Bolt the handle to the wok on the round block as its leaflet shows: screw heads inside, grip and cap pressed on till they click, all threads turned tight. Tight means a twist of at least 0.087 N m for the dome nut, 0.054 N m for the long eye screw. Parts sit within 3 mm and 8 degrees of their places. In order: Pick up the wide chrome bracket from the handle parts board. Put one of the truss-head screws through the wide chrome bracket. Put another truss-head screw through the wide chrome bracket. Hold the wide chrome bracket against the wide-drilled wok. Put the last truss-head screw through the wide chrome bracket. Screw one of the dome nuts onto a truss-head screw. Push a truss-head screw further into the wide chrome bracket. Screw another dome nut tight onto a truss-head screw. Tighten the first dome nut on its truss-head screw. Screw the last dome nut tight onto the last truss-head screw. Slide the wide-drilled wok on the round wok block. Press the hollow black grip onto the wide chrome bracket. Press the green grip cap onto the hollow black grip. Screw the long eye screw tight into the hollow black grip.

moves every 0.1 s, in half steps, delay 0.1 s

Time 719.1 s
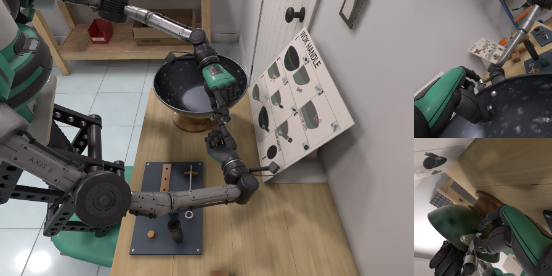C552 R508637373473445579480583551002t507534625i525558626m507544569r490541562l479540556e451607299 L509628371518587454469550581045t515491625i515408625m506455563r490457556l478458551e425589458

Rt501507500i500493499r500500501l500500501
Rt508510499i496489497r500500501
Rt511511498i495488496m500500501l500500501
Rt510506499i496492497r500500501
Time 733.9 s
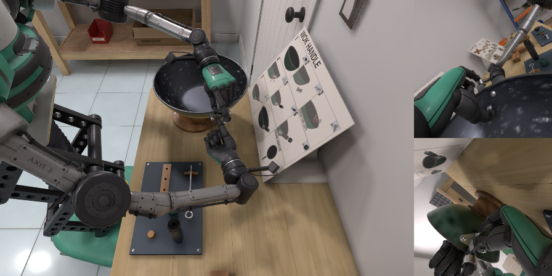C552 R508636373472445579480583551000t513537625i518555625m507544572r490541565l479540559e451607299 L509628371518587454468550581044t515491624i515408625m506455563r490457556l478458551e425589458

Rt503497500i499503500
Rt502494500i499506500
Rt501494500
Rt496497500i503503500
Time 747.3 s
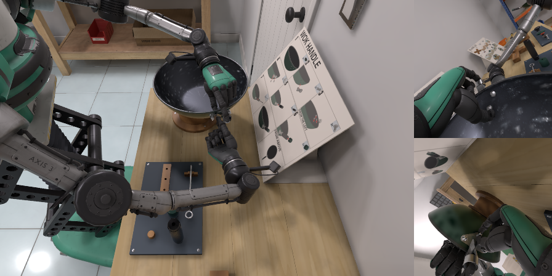C552 R508636373472445579480583552000t514536625i516557625m507544571r490540562l479539556e452607300 L509628371518587454468550581044t515491624i515408625m506455563r490457556l478458551e425589458

Rt502506498i501496498m500500497r500500497l500500498
Rm500500497r500501498l500501498 Lt501482499
hold
Rt501507498r499502500l500501500
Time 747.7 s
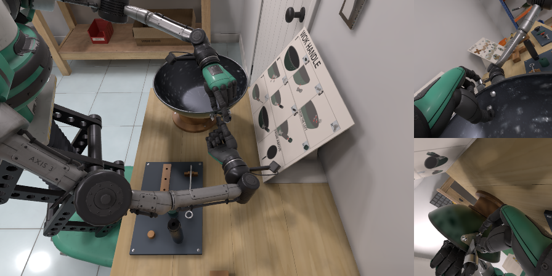C552 R508636373472445579480583552000t515535625i516558625m507544567r491540559l479540554e452607300 L509628371518587454468550581044t515491625i515408625m506455563r490457556l478458551e425589458

Ri500495499r499501500
hold
Lt502482498
Rm500500501
Rt502507498
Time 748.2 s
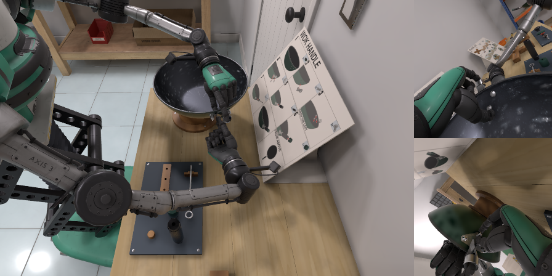C552 R508636373472445579480583552000t515535624i516558625m507544566r490541559l479541554e452607300 L509628371518587454468550581044t515491625i515408625m506455563r490457556l478458551e425589458

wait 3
Rt501509497i502491497m500500501r500500501l500500501
Rt500498500i500502500m500500502r500500502l500500502
Rt499495500i500505500m500500503r500500503
Rt496496500i503504500m500500503l501499502
Rt492500500i507501500m500500503r500500502
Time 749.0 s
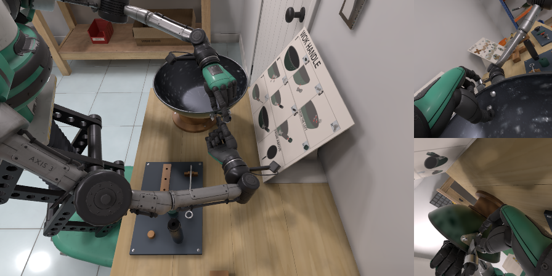C552 R508636373472445579480583551005t515532624i516560625m507544570r490541562l478540556e452607300 L509628371518587454468550581044t515491625i515408625m506455563r490457556l478458551e425589458

Rt490503500i510497500r500500502l501500502
Rt491505500i509495500m500500502
Rt497506500i503493499r500500502
Rt505509499i497490498l500500501
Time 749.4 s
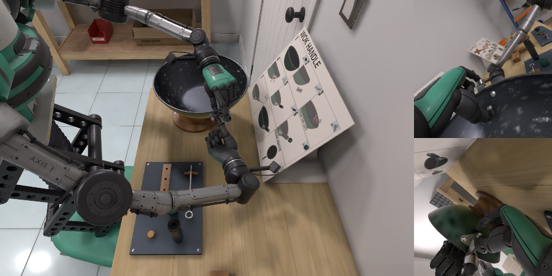C552 R509636373472445579480583551001t505535624i526559626m507544572r490541564l479540558e452607300 L509628371518587454468550581044t515491625i515408625m506455563r490457556l478458551e425589458

Rt510512498i494488496m500500501
Rt511507499i495492498
hold
Rt510506499l500500501 Lt501482498
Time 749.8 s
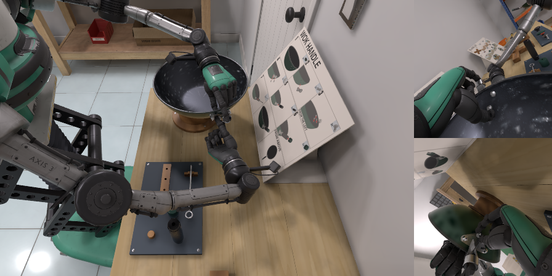C552 R508636373472445579480583551000t507540624i523553625m507543573r490541565l479540559e452607300 L509628371518587454468550581044t515491625i515408625m506455563r490457556l478458551e425589458

Rt509507498i497493497m500501501r500500501
Rt510508497i497492496
Rt510509497i497491496
Rt510510496i497491496
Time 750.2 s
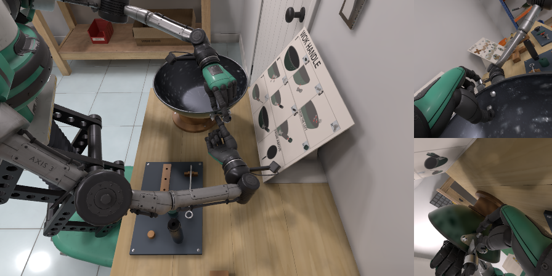C552 R508636373472445579480583551000t509538624i520555625m507544574r490541566l478540559e452607300 L509628371518587453468550581044t515491624i515408625m506455563r490457556l478458551e425589458

Ri498490496
Rt509512496
Rt504499500i499502500
Rt503496500i499505500
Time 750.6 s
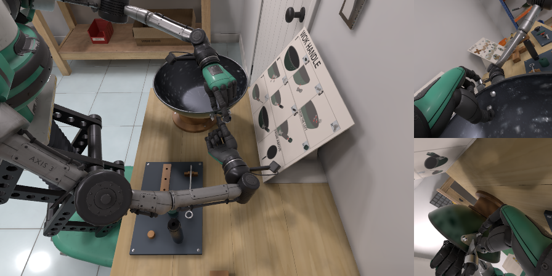C552 R508636373472445579480583551000t514536625i516556625m507544574r490541566l478540559e452607300 L509628371518587453468550581044t515491624i515408625m506455563r490457556l478458551e425589458

Rt502495500i499506500
Rt498496500i501505500
Rt493499500i506502500
Rt489502500i510498500
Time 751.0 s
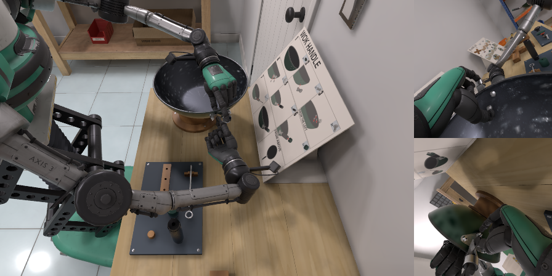C552 R508636373472445579480583551006t516532625i516561625m507544574r490541566l478540559e452607300 L509628371518587453468550581044t515491624i515408625m506455563r490457556l478458551e425589458

Rt488504500i510495500
Rt493505500i505493500
Rt501507500i499491499
Rt508511499i495488497
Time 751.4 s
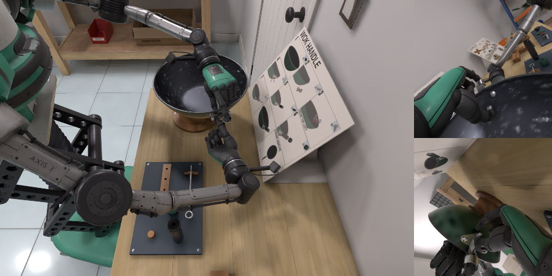C552 R508636373472445579480583552000t504536625i527557626m507544574r490541566l478540559e452607300 L509628371518587453468550581044t515491624i515408625m506455563r490457556l478458551e425589458

Rt511512498i495488496
Rt510506499i497493498
Ri497494497
Rt510506498
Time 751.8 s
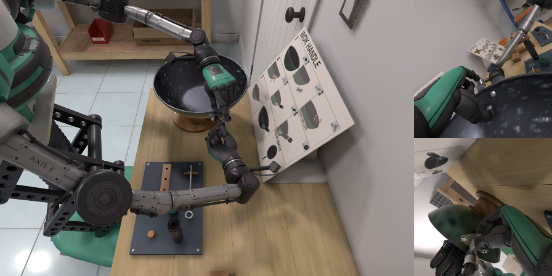C552 R508636373472445579480583552000t507541625i524552625m507544574r490541566l478540559e452607300 L509628371518587453468550581044t515491624i515408625m506455563r490457556l478458551e425589458

Ri496492496
Rt510509496
Ri497491496
Rt509511496i498490496
